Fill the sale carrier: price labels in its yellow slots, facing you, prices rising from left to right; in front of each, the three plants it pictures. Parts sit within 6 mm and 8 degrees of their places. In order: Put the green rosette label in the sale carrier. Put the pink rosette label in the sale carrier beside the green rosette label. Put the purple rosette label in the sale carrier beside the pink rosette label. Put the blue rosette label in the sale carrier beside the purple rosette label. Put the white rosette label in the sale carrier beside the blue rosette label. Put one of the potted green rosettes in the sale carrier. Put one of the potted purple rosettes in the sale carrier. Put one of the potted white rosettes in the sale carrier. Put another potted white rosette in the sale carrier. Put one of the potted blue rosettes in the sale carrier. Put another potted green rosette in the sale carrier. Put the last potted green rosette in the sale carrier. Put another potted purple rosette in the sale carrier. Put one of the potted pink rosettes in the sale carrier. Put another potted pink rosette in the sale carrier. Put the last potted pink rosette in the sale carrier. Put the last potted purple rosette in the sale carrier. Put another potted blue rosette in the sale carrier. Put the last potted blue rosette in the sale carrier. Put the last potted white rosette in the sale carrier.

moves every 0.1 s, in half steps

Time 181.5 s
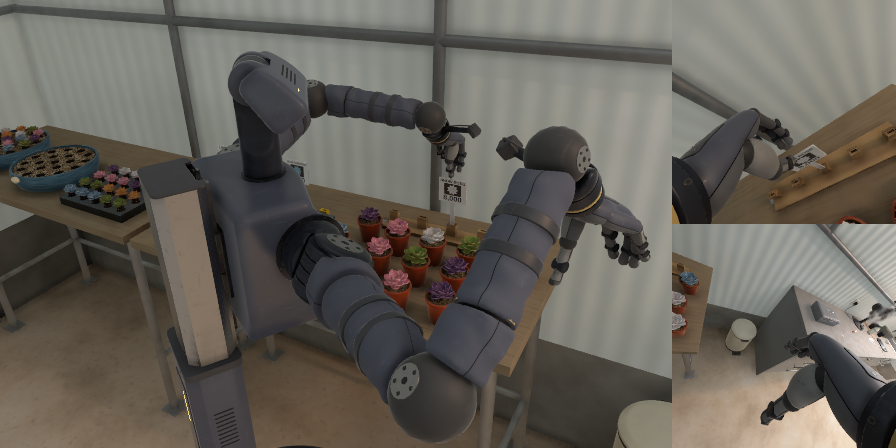C530 R581624426500600500590500544096t515488623i521606624m504606625r487607622l472604602e517624367 L567668606506599510447511416016t515468624i524438625m507437626r490460566l479460559e478619617

L500512500
L497526501501498498500
L497544501
L499556502t500496500i500505500m500505500
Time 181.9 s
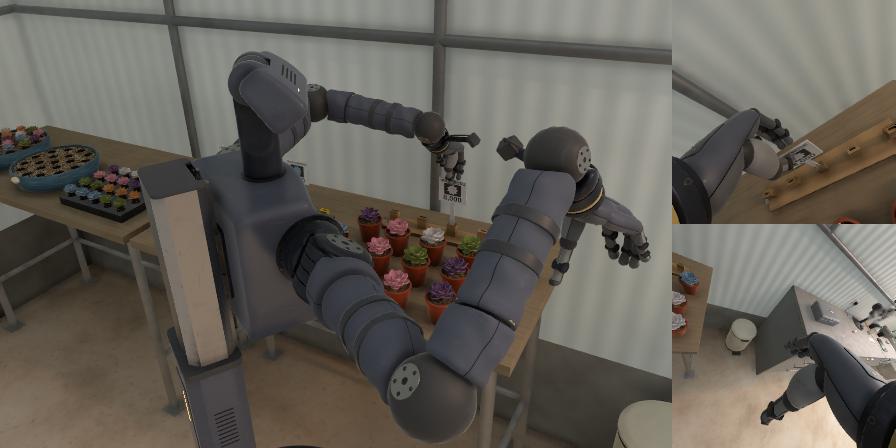C530 R581624426500600500590500544096t515488623i521606624m504606625r487607622l472604602e517624367 L566675607506599510448512415015t515468624i524438625m507438626r490460566l479460559e478622617

L500548500t500495500m500506500
L500530500i500506500m500506500
L500514500t500496500i500506500m500506500
Lt500496500i500506500m500506500
